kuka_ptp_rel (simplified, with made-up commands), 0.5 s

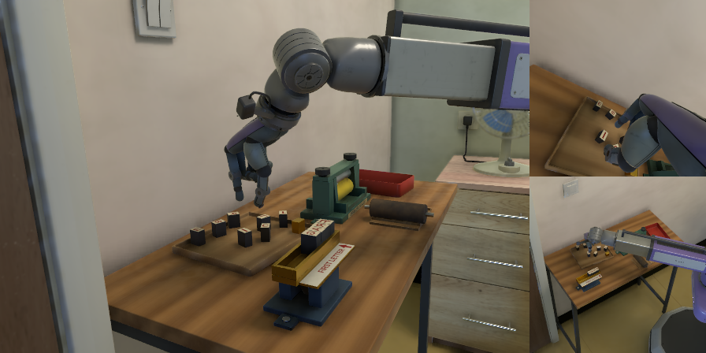R joints 5 96 148 -33 -80 66, 728 -146 96, 0 1 -100, 36 -93 -1, 16, tips 15 23 122, 15 72 123, 6 36 87, -8 31 78, -18 32 70. Torso joints 532. Base. Camera 915 475 285, -32 -92 -24, -94 34 -4

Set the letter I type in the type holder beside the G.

PTP_REL {A1 0.70, A2 -3.38, A3 3.5, A4 -0.91, A5 2.35, A6 2.54}
GRIP(15.5)
SET_little({little_x -0.1, little_y -0.8, little_z 1.8})
